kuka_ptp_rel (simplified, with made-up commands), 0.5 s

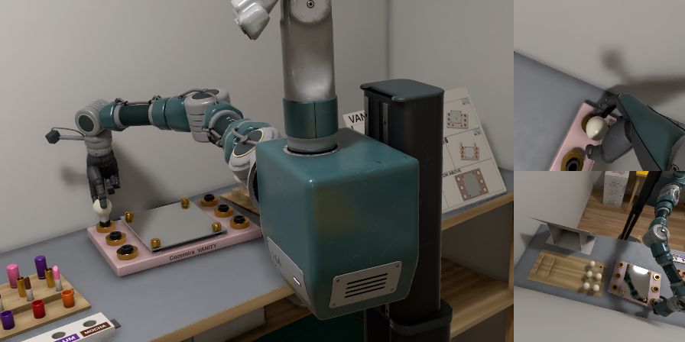R joints 55 95 -64 50 89 -78 47, 284 -758 92, 0 44 -90, 0 -90 -44, 59, tips 15 10 124, 24 83 126, 6 84 125, -10 41 64, -22 40 58. Torso joints 627. Base. Camera 414 821 677, -30 -90 -32, -94 34 -7

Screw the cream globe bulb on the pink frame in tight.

PTP_REL {A1 1.46, A2 -4.29, A3 3.73, A4 -8.69, A5 7.42, A6 -0.96, A7 -65.75}
GRIP(59.0)
SET_ring({ring_x 0.1, ring_y -0.4, ring_z 1.1})
SET_little({little_x -0.2, little_y -0.9, little_z 1.6})
